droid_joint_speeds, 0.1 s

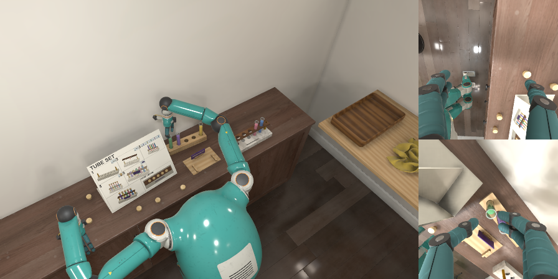R joints 131 48 -80 63 104 -99 84, 623 -126 980, 1 1 -100, 77 -64 0, 34, tips 0 -26 146, 12 25 147, -12 25 146. L joints 122 136 -78 118 -69 102 13, 298 502 976, 0 -1 -100, 100 1 0, 126, tips 0 75 145, 12 -74 147, -12 -74 147. Torso joints 357. Base. Camera -480 374 2382, 52 -37 -77, -56 -83 2

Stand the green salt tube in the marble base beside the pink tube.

[-0.04, 0.03, -0.14, 0.08, 0.04, 0.17, 0.01, 0.73, 0.000, 0.000, 0.000, 0.000, 0.000, 0.000, 0.000, 0.000, 0.000, 0.01, 0.01, 0.01, 0.00, 0.01, 0.01, 0.00, 0.00, 0.000, 0.000, 0.000, 0.000, 0.000, 0.000, 0.000, 0.000, 0.000, -0.003, 0.000, 0.000, 0.00]
